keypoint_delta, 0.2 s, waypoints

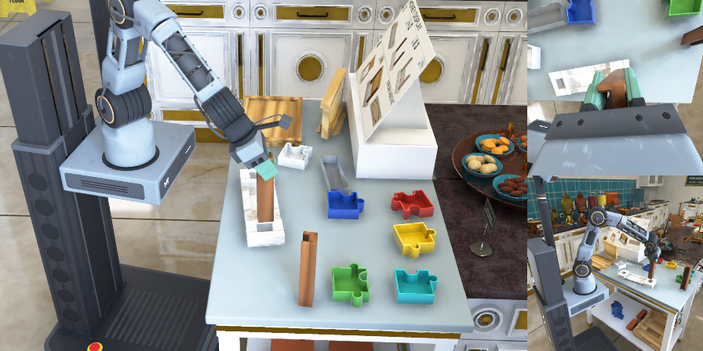R 11 840 1223, 52 85 5, 9 0 -100, 30. Base. Camera 1909, 0 58 82, 100 0 0

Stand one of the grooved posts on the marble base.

R500503500503501471497501529 B500500500
